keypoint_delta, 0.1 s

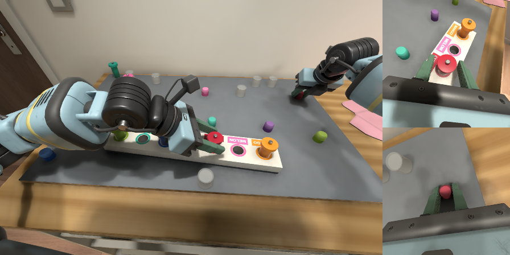R 403 340 501, 6 87 49, 99 2 -16, 26. L 57 294 243, 78 61 14, 18 0 -98, 49. Base. Head 10 46. Camera 369, 0 72 69, 100 0 0

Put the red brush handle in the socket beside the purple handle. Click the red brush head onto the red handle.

R500498499525501496475499504 L501496500498502500498502500 B500500500 E500499
